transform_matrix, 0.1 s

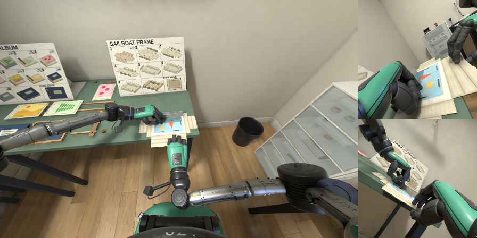R 407 35 8, 75 9 -66, 66 7 75, 11, tips 15 33 124, 21 58 126, 4 58 125, -13 59 122, -28 58 110. L 524 102 10, 7 -54 -84, -29 80 -53, 0, tips 21 -44 80, 17 -49 125, 6 -44 74, -10 -40 66, -23 -39 59. Base. Head 1 41. Camera 153 1 491, 64 1 -77, 1 -100 0
right matrix: -0.115 0.656 0.746 0.407 0.993 0.073 0.089 0.035 0.004 0.752 -0.660 0.008; gripper: 0.011; thumb: 0.015 0.033 0.124; index: 0.021 0.058 0.126; middle: 0.004 0.058 0.125; ring: -0.013 0.059 0.122; little: -0.028 0.058 0.110
left matrix: -0.953 -0.294 0.065 0.524 -0.282 0.796 -0.536 0.102 0.106 -0.529 -0.842 0.010; gripper: 0.000; thumb: 0.021 -0.044 0.080; index: 0.017 -0.049 0.125; middle: 0.006 -0.044 0.074; ring: -0.010 -0.040 0.066; little: -0.023 -0.039 0.059
base: 0.000 0.000 0.000
head: 0.013 0.716

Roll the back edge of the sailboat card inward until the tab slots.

right matrix: -0.116 0.657 0.745 0.406 0.993 0.073 0.090 0.035 0.004 0.750 -0.661 0.007; gripper: 0.003; thumb: 0.015 0.036 0.124; index: 0.021 0.052 0.126; middle: 0.004 0.053 0.125; ring: -0.013 0.054 0.122; little: -0.027 0.053 0.110
left matrix: -0.953 -0.299 0.058 0.524 -0.283 0.801 -0.527 0.101 0.111 -0.518 -0.848 -0.001; thumb: 0.021 -0.045 0.080; index: 0.017 -0.048 0.125; middle: 0.006 -0.044 0.075
head: 0.015 0.716
